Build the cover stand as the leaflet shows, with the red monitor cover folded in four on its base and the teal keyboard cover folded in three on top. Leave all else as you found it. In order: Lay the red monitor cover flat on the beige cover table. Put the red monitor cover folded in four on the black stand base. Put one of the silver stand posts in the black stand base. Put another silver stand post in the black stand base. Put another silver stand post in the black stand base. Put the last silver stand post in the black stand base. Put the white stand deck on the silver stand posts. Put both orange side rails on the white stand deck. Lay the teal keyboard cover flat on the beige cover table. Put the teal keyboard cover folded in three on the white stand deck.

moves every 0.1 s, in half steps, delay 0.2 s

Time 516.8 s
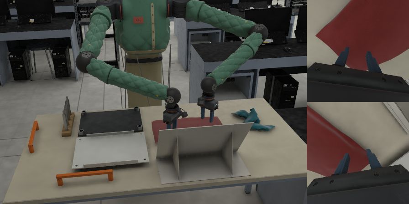C527 R518739630500600500443500418049e404652678 L567739663501600500426501568049e650638746

R557490509500556500500 L434492568500444500500
R557492509500556500500 L432492568500442500500
R557492509497556499500e571514507 L434492568500444500500e484526490
R553492509497552499500e567510507 L437492564500448500500
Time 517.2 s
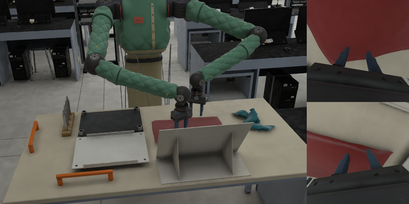C527 R531738632499600500414500448049e416655678 L553738677500600500405500532049e649642747

R543492507499542498500 L447492553500458500500
R524494504500528500500 L466496536501472502500
R511494504 L483496516501486502500
R503496503
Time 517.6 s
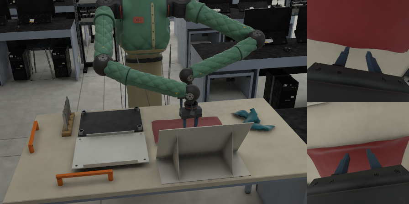C527 R542737633500600500402500483049e426657679 L540737690501600500400501495049e647647746

hold
hold
R496512502 L499512503499504498500
R496530502500502500500 L501530502499506498500
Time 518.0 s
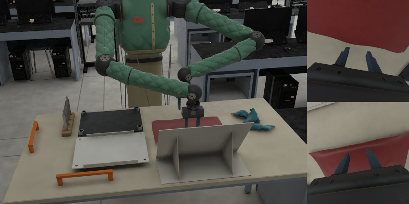C527 R544737633499600500401499488049e428657680 L539737692500600500401500489049e647648747

R499552503 L501552502502510499500
R499562503499502498500 L503562501500514500500
R498558501e526530514 L503558501500512500500e486520493
R496542502 L502544504500506500500
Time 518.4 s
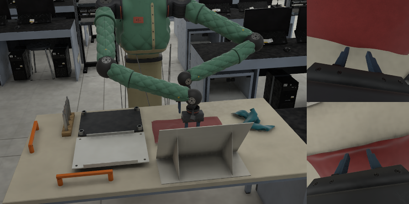C527 R544745633499600500401499489049e429661681 L539745692500600501400500494049e646651746

R496524502 L498526501
R497514503 L497516503
R496506502
L499504503
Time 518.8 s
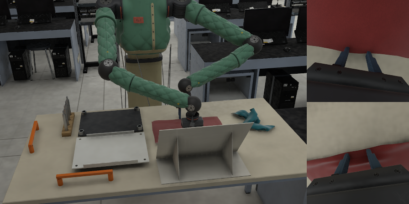C527 R544754633500600500401500489049e431665683 L540754692500600500400500499049e644655746

hold
hold
R496506502500500500490 L499504503500500500490
R497506503500500500490 L499504503500500500490
R497506503500500500490 L499504503500500500490
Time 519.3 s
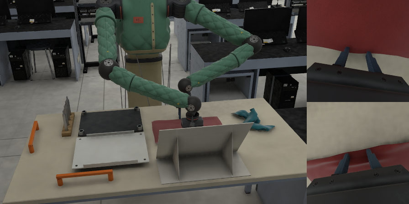C527 R544754633500600500401500489049e432665683 L540754692500600500400500499049e644655746

R497506503500500500490 L499504503502500499490
R497506503500500500490 L499504503502500499490
R497506503500500500490 L499504503500500500490
R497506503500500500490 L499504503500500500490
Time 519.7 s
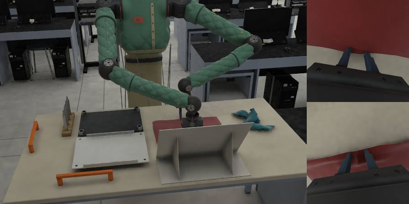C527 R544754633500600500401500489031e432665683 L540754692500600500400500499039e644655746

R497506503500500500490 L499504503500500500490
R497506503500500500490 L499504503500500500490
R496506502500500500490 L499504503502500499490
R496506502500500500490 L499504503502500499491
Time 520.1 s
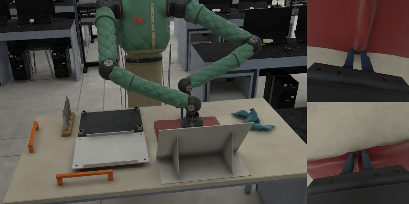C527 R544754633500600500401500489022e432665683 L539754692500600500400500499020e644655746

R499506503500500500493 L499504503500500500494
R499506503500500500493 L502504504500500500495
R499506503500500500494
R497506503499500498494
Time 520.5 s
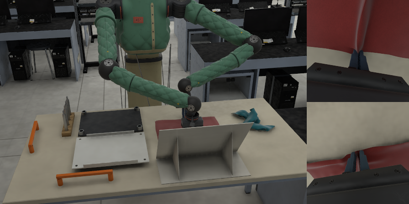C527 R544754633500600500401500489011e432665683 L539754692500600500400500499003e644655746

R497506503499500498495
hold
hold
hold
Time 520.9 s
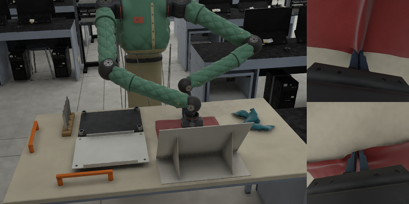C527 R544754633500600500401500489010e431666683 L539754692500600500400500500003e644655746

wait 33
R495492503 L499492503
R490476502500502500500 L496476502501502497500
R480446500500506500495 L493446499499506498500
R472420502500510500500e473466484 L489418501500508500500e506464489
R465398501500510500500e467456480 L487400501500510500500e508454488
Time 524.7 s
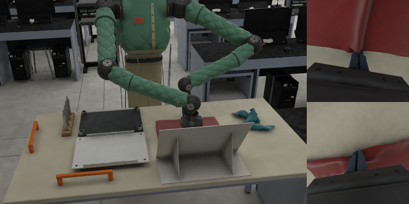C527 R543751633500600500400500490003e430665683 L539751692501600500400501501003e644654746

R463390501500512500500e466456483 L487392500500512500500e507454486
R465388501500512500500e468458484 L488390497500512500500e502456486
R464390499500512500500e469456486 L488392497502512499500e504456485
R459394497502514499500e467458486 L488396497502512499500e501458482
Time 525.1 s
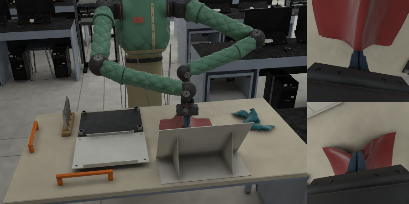C527 R536731633500600499400500499002e420656679 L537730691500600500400500508003e647645745

R451402498502516499500 L485406496502516499500e495464480
R434420500500522500500 L477424493500522500500e488470475
R419442500501526502500 L469444490500526500500
R402462501503532501500 L463464486500532500500
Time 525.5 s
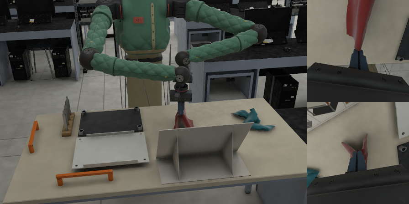C527 R527710632501600499400501509002e409647676 L535710690500600500402500519003e647636742

R391472502500536500500 L460474481500536500500
R385478504500538500500e410500519 L460478479500538500500
R387478508500538500500e411494521 L459478477499538498500
R390476511500538500500 L457478474499538498500
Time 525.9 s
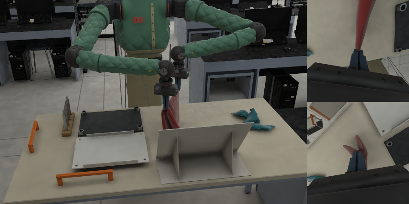C527 R506703632500600499406501533002e390644678 L527703686500600500409500542003e643632735

R389478513500538500500 L454478471500538500500
R389478516503540501500 L451476470500540500500e455488450
R389476518503540501500 L451476465500540500500e452482449
R390476520500540500500 L448476462500540500500e448488449
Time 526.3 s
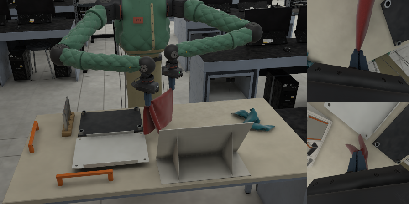C527 R483698634500600499418501558002e369642684 L518698680500600500424500565003e636630726

R393476521500540500500 L445476462500538500500e443492449
R393476525500540500500 L441476459498540501500
R396476528501540502500e423488549 L439476458498542501500
R396476528501542502500e423486553 L435476455500542500500
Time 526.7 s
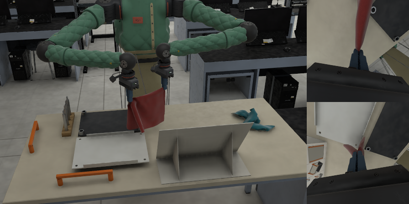C527 R460694638500600499439501580002e349640694 L507694671500600500447500585003e626626716

R403478525500538500500e435488550 L436478457500538500500
R439488517500524500500e463496530 L457488474498522501500
R479492507 L485494491498508501500
hold
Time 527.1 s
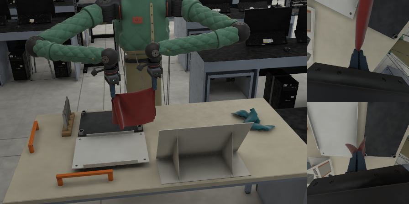C527 R438690643500600499464501593002e331637707 L493690662500600500473500596003e613624706

hold
hold
hold
hold
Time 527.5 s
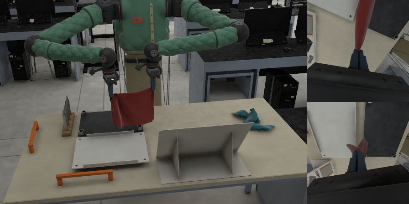C527 R438689643500600499465501594002e329637708 L493690661500600500474500597003e611623705

L500498504
hold
hold
hold
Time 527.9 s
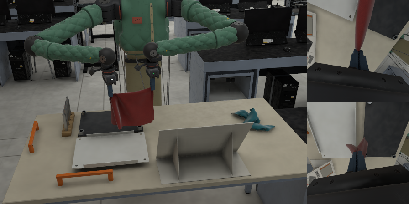C527 R437690643500600499465501594002e328637708 L492690662500600500474501597003e611623705

L503496503
R500498504 L501496502
R468498508500508500500 L474496492500508500500
R426496512500518500500 L435496479500518500500
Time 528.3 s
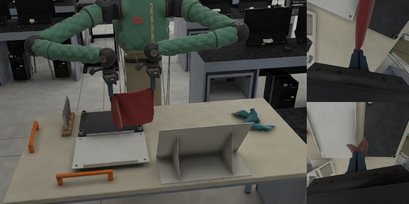C527 R438690643500600499465501594002e329637708 L493690661500600500474500597003e611624705

R395498511500520500500 L406500473500522500500
R385504509500520500500e442486560 L394504471500520500500e395508449
R398514512502516499500e451488556 L404514483500516500500
R414522520500512500500e458494552 L419522496498512501500
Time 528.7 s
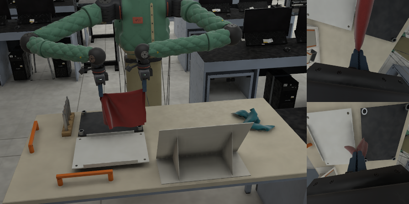C527 R421690645500600499476501597002e320635717 L478690657500600500486500599003e600624699

R440538537501508502500 L444540517498508501500
R465554553501506502500 L468556541498504501500
R484564565 L484566560
R491568570 L491568570
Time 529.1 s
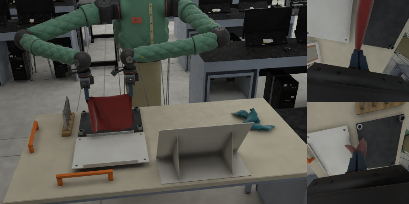C527 R404697650500600500484500599002e309633730 L462697657501600500494500600003e584627692

R490570573 L491570577
R491570577 L491570577
R492568578e486510531 L491568577e487544506
R495566575 L493566576
